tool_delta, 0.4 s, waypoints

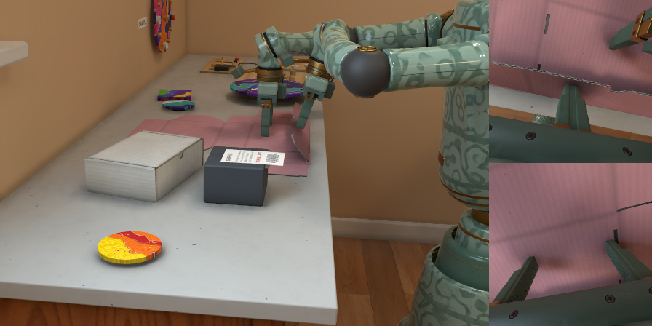R 70 420 1534, -1 100 0, 11 0 99, 96. L 147 376 1417, -27 96 1, 10 2 100, 0. Base. Camera 1285, 1 32 95, 100 -3 0

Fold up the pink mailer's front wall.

R500501510500499499501 L507500534500501500500 B500500500
